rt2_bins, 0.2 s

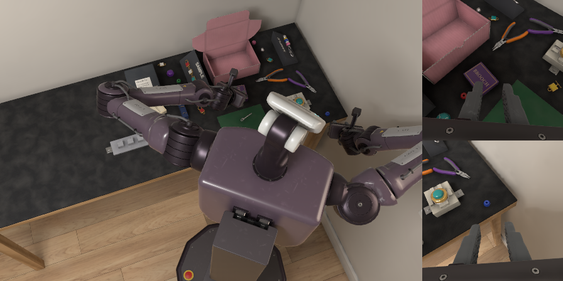R 510 -197 139, 69 14 -71, 21 -98 0, 32. L 512 196 139, 69 -15 -71, -21 -98 0, 26. Base. Camera -373 6 1521, 42 14 -90, 35 -94 2

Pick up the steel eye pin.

0 129 127 127 128 128 128 181 129 128 127 128 128 128 195 127 128 128
